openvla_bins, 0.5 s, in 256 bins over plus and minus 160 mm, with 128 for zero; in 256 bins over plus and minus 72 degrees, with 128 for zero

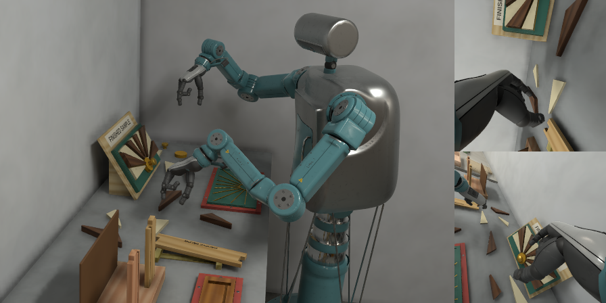R -137 -182 1847, -3 98 17, -84 7 -54, 44, tips 15 6 125, 15 87 125, 6 43 75. L -165 140 1531, -28 94 -18, 91 20 -36, 30, tips 15 -15 125, 15 -78 126, 6 -44 74. Base. Camera 1529, 7 -94 -34

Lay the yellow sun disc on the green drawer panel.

114 163 212 149 104 135 116 128 128 128 128 128 128 128 128 128 128 128 128 128 128 128 81 128 128 128 128 128 128 128 128 128 128 128 128
